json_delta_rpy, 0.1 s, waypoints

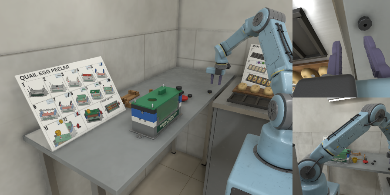R 420 -474 77, 0 0 -100, 100 -1 0, 34. Base. Camera 109 756 474, 52 -77 -38, -83 -56 0

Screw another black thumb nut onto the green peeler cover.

{"arm": {"position": {"x": 7.0, "y": -1.4, "z": -5.1}, "rotation": {"roll": 0.0, "pitch": 0.0, "yaw": -0.3}}}
